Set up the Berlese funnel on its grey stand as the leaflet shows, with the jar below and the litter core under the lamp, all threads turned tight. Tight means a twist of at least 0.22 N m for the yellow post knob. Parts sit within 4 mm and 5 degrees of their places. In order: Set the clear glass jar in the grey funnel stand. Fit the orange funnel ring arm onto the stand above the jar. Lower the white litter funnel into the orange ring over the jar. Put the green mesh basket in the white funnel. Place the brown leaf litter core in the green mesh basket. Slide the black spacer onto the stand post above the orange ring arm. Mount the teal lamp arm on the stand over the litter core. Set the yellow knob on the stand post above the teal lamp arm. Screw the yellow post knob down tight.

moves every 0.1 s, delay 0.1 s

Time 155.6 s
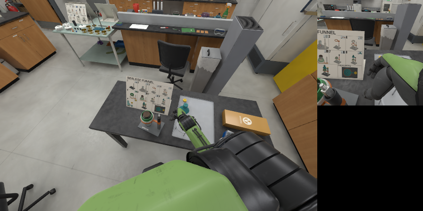C556 R531670344459589517554509584039t515520625i524574626m506573626r490540566e573628247

R538519528493514494500
R535517526494513495500
R531514523494512496500
R524510519496510497500
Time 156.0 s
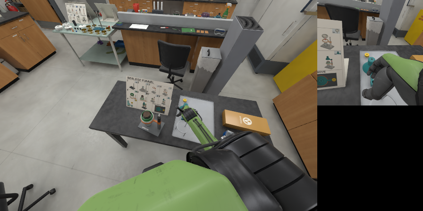C556 R545677355468593516570512571039t515520625i524574626m506573626r490540566e574627260

R517506513497507498500
R510503506
R504500502
hold
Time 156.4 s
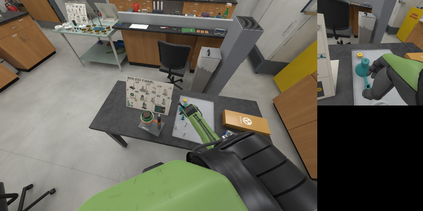C556 R548679357470594516573512567039t515520625i524574626m506573626r490540566e573627264

hold
R500499500500500500500
hold
R500500500 B500500505
B500500519
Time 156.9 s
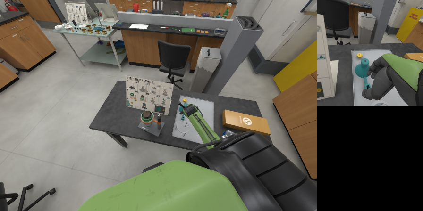C556 R549679358470594516573512567039t515520625i524574626m506573626r490540566e574627264

R499500500 B500500538
R498500501 B500500551
B500500555
B500500550
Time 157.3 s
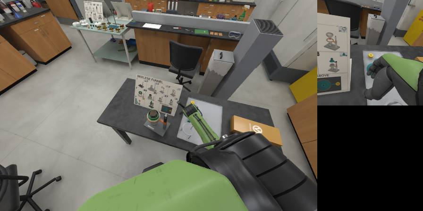C556 R548679358470594516573512567039t515520625i524574626m506573626r490540566e574627262

B500500537
B500500518
R501500499
R501500499
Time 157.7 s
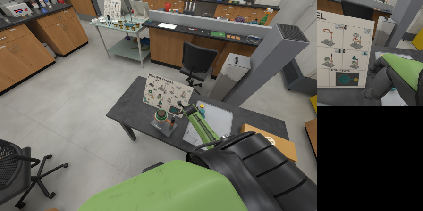C556 R549679358470594516573512567039t515520625i524574626m506573626r490540566e573627264

hold
hold
hold
R509502504499504499500t500494500i500506500m500506500
